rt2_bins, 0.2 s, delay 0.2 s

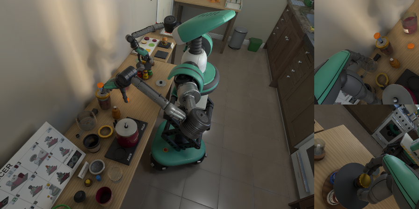R 444 -222 144, -1 1 -100, -98 -22 1, 45, tips 15 18 124, 24 77 125, 6 77 125, -10 40 66, -22 40 59. L 345 392 355, 0 0 -100, -94 34 0, 96, tips 15 12 123, 21 -106 124, 4 -106 125, -13 -107 122, -28 -104 102. Base. Camera -7 931 996, 17 -64 -75, -95 -31 6

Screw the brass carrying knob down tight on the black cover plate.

0 128 128 128 128 128 134 161 128 128 128 128 128 128 128 129 128 128 128 128 127 127 129 128 128 128 128 128 128 0 128 128 128 128 128 128 128 128 128 128 128 128 128 128 128 128 128 128
